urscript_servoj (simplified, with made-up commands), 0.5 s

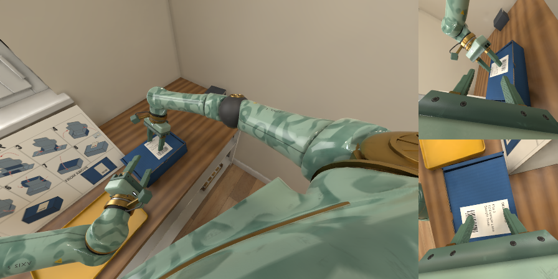R joints 71 6 -76 47 116 -88 -51, 550 -4 898, -14 41 -90, 93 36 2, 66. L joints 77 37 -126 130 -10 -85 60, 412 55 977, 83 -50 -26, -37 -12 -92, 59. Torso joints 379. Base. Camera 117 -37 1407, 52 -30 -80, -49 -87 0
right: servoj([1.2473, 0.1108, -1.3280, 0.8199, 2.0171, -1.5292, -0.8941])
right: rq_move(103)
left: servoj([1.3397, 0.6512, -2.1935, 2.2740, -0.1826, -1.4838, 1.0505])
left: rq_move(117)
set_torso([0.379])
set_base([0.000, 0.000, 0.0000])

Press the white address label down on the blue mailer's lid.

right: servoj([1.2344, 0.1023, -1.3237, 0.7991, 2.0038, -1.5118, -0.9202])
left: servoj([1.3402, 0.6506, -2.1933, 2.2723, -0.1821, -1.4821, 1.0508])
set_base([0.000, 0.000, 0.0001])
